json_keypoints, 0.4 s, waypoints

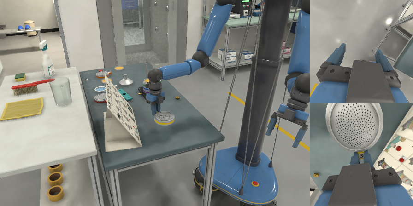R 551 -327 95, 0 0 -100, 99 -14 0, 17. L 548 318 225, 43 -6 -90, -14 -99 0, 93. Base. Camera 1448 486 822, -65 -59 -48, -66 75 -2
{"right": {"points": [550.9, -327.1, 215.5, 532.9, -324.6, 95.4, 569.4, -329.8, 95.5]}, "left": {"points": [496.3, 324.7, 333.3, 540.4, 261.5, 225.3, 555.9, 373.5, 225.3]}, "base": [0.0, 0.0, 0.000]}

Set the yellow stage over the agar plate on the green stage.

{"right": {"points": [545.4, -323.1, 262.6, 536.4, -317.1, 142.6, 553.4, -328.2, 142.5]}, "left": {"points": [495.7, 324.7, 333.5, 539.9, 261.5, 225.6, 555.4, 373.5, 225.5]}, "base": [-0.1, -0.2, 0.000]}
